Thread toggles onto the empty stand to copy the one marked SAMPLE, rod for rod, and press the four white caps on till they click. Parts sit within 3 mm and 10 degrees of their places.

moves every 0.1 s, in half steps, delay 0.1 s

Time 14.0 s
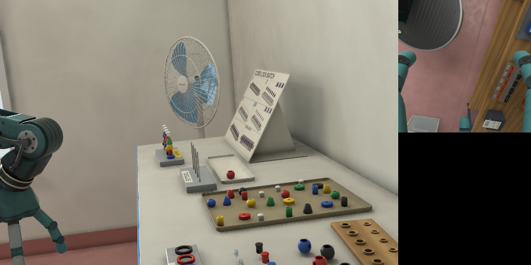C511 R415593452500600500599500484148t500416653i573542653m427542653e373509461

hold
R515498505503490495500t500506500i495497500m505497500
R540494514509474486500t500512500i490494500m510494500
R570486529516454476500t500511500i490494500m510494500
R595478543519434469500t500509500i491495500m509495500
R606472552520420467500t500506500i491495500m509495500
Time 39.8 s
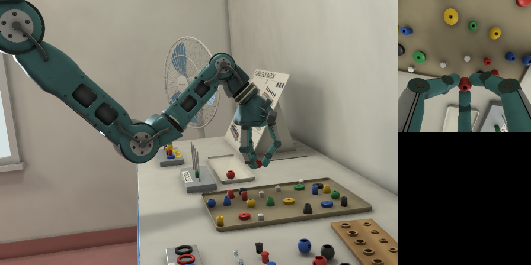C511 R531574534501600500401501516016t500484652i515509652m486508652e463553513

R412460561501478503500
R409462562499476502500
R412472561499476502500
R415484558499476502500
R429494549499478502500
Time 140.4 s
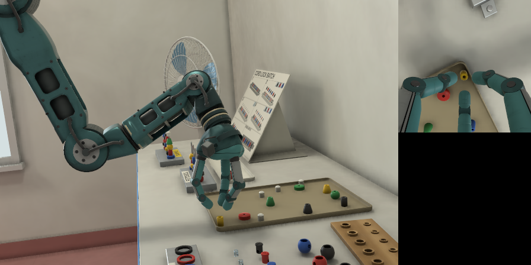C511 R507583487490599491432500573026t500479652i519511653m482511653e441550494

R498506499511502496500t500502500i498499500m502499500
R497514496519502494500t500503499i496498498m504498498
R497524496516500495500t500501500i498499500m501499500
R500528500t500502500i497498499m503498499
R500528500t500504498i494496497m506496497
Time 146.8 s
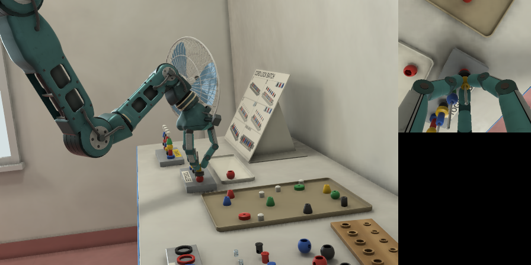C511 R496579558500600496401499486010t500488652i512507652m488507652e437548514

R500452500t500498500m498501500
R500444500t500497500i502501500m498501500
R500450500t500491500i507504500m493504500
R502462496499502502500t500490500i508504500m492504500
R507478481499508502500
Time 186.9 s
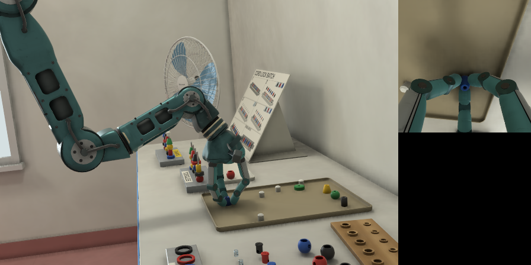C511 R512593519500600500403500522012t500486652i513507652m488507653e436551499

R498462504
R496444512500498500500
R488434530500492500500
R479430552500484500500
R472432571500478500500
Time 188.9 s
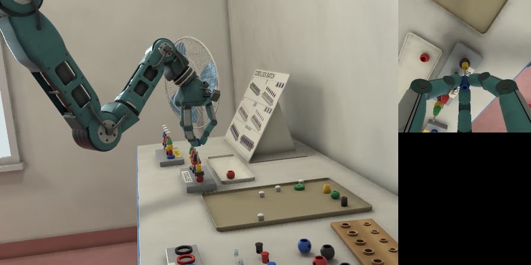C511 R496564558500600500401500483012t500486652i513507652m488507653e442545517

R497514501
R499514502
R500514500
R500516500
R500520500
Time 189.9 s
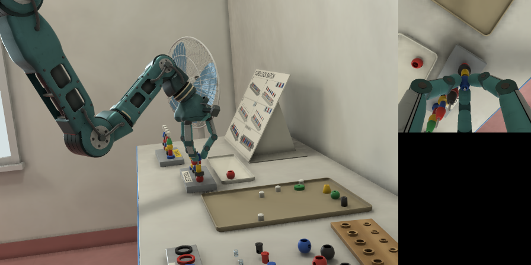C511 R496575558501600498401501483012t500486652i513507652m488507653e438548514

R500508500
R500504500
hold
hold
R500494500t500506497i492495496m508495496
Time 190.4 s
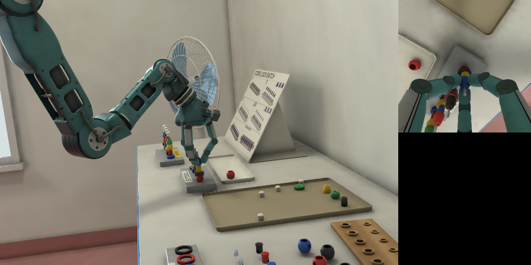C511 R496577558502600499401501483012t500486652i513507652m488507653e437548513

R500488500t500502499i497498499m503498499
R500472500t500499500i501500500m499500500
R500456500t500499500i501501500m499501500
R500450500t500498500i501501500m499501500
R503456499t500498499i502501499m498501499
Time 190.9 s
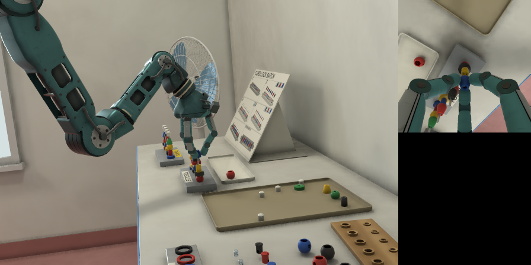C511 R496570558502600499401501483016t500484653i514508653m486508653e438547515

R518472491500504500500t500497499m498501499
R538486483500510500500t500498500m498501500
R560496474499516502500
R577500467500518500500
R584512461500518500500
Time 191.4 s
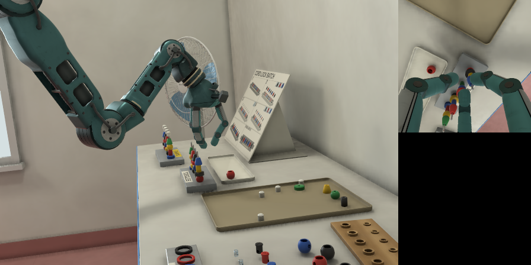C511 R505565554501600499400501491020t500481652i516509652m484509653e444544517

R584526461500518500500
R581536462502518501500
R579542463503518499500
R580544464501516498500
R580544464501516498500
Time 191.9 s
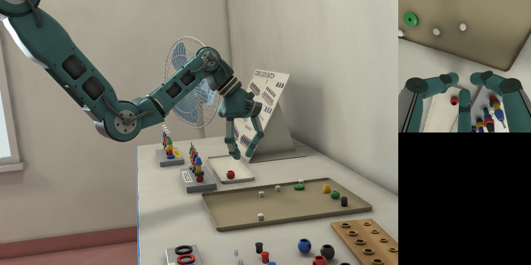C511 R526573544500600499400500507021t500481652i516509652m484509653e455540515

R578544465501514498500
R570542468501512498500
R555536476501508498500
R539528484501506498500
R520516492
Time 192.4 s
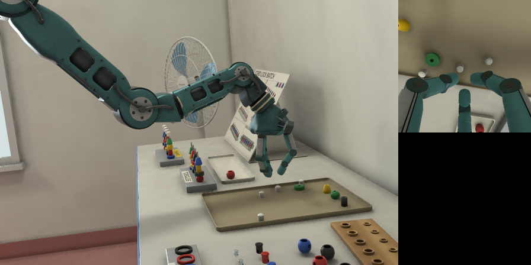C511 R543583536499600500401499517021t500481652i516509652m484509653e465534513

hold
hold
hold
R499516502
R499532502
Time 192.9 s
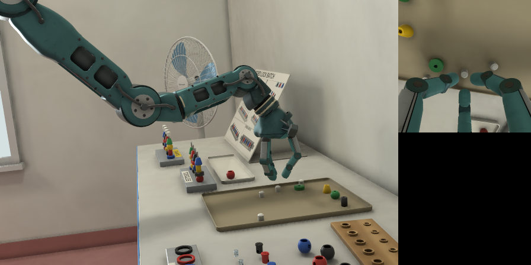C511 R545585536500600500402500518021t500481652i516509652m484509653e467532513

R499538502
R500530500
R500520500
R500512500
R500506500
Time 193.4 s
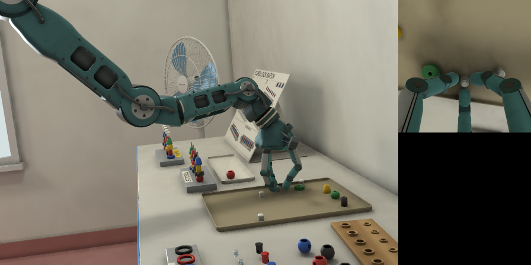C511 R545592536500600500402500518021t500481652i516509652m484509653e467533513

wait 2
R500500500t500503500i498499500m503498499
Rt500505500i496498500m505497499
Rt500505500m505497500
Rt500505500i496498500m504498500
Rt500505500i496498500m504498500
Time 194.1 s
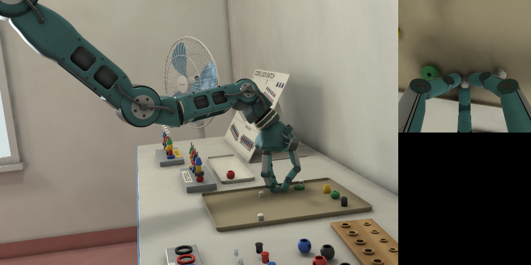C511 R545593536500600500402500518013t500485652i513508652m488507652e467533513

Rt500501500i499500500m501499500
Rt500508495i489494493m511493493
Rt500517489i479488485m522488484
R500500500t500523485i472484478m528484477
R500488500t500521487i473485480m527485479
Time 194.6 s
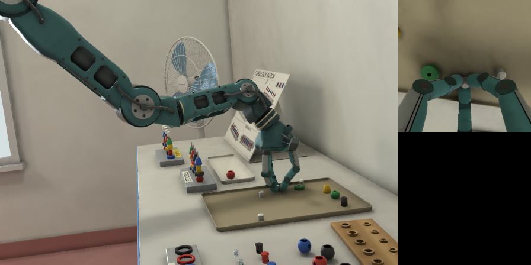C511 R545593536500600500402500518007t500488652i511506652m490506652e467533513

R497474501
R491454509500498500500
R481442520500496500500
R464442540500490500500
R445452557499484502500
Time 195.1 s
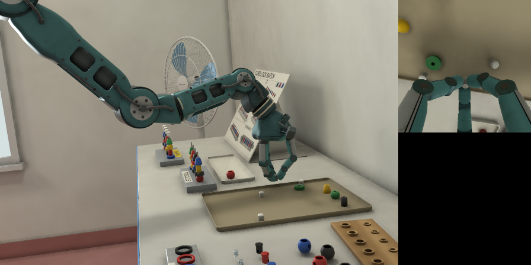C511 R543584538500600500401500517006t500489651i511506651m491505651e466533513

R435460568499480502500
R431464571499480502500
R433464572500480500500
R433466572500478500500
R433466572499478502500
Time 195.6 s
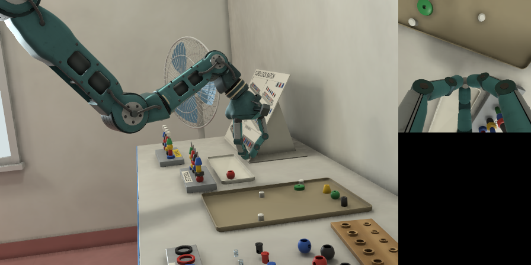C511 R527573554501600500400501501006t500489651i511506651m491505651e457537519

R433466572499478502500
R433468572502478501500
R430474573502478501500
R430482574501478503500
R430488574499476502500
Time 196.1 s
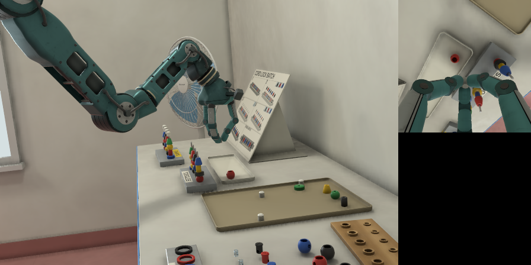C511 R510565573501600500402501481006t500489651i511506651m491505651e451537527

R434496570500478500500
R439502564500480500500
R453502550502484501500
R464500536502488501500
R482500518
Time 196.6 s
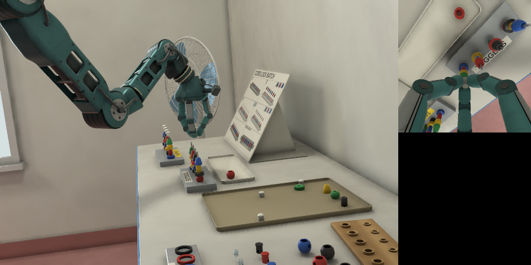C511 R494564590501600500407500463006t500489651i511506651m491505651e444536534

hold
R500500500
hold
R500502500i473485479m526486480
R500510500503500504500
R500518500505500507500
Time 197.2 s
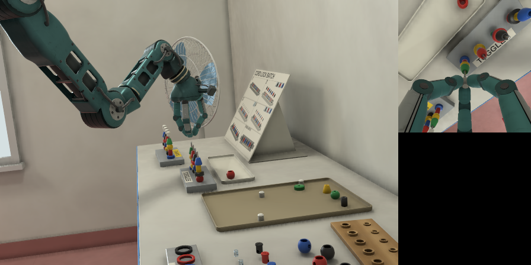C511 R491565592500600500408500461006t500489651i511506651m491505651e443536535

R503520499
R502518501
R500518500
R498518499
R500516500
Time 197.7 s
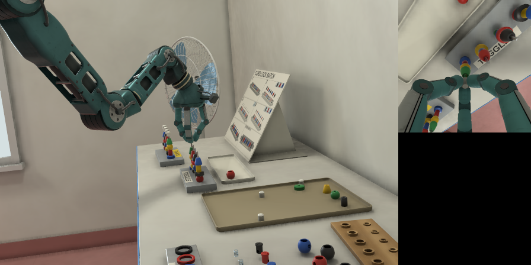C511 R491569592497600503408498461006t500489651i511506651m491505651e443537534

R500514500
R500516500
R500518500t500520488m526486481
hold
hold
R500508500
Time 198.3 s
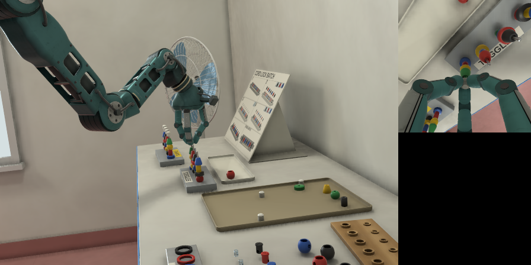C511 R491570592498600503408499461006t500489651i511506651m491505651e443537533

R500500500i474485480m526486481
R500496500m526486481
R500494500m526486481
Rm526486480
Ri473485480m527486480
Ri473485480m527486480
Ri473485480m527486480
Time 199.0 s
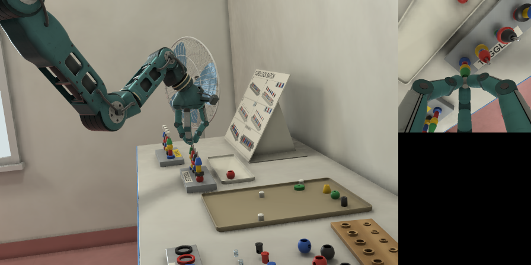C511 R491570592497600502408498461007t500489651i511506651m491505652e443537533

Rt500515491i479488485m521489486
Rt500505497i492496496m508496496
Rt500499500i501500500m499500500
Rt500499500
Rt500499500i501501500m499501500
Rt500498499i501501499m499501499
Rt500497499i502501499m498501499
Rt500498500
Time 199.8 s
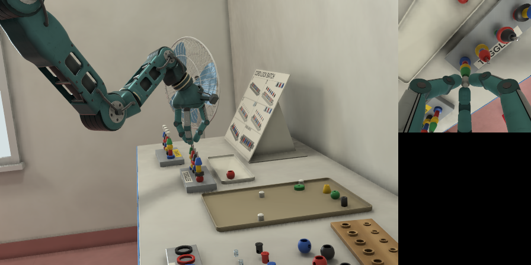C511 R491569592497600503408499461012t500486651i514508652m488507652e443537533

R500500500m497502500
R500498500t500498501i501500501m497502501
R500492500t500498501
R500478500t500498501i501501501
R502468496
R506476479500504500500t500499500
